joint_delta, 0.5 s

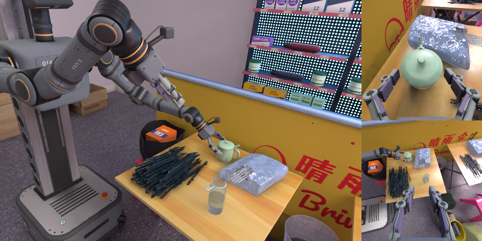R joints 88 -9 41 39 -106 -49, 672 12 468, 15 63 -76, 97 -23 0, 36. L joints 5 40 83 27 -39 17, 615 496 55, 76 20 -62, 25 -97 0, 102. Torso joints 446. Camera 1024 -418 678, -53 72 -44, 79 62 5

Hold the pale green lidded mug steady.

L522481469494508476501
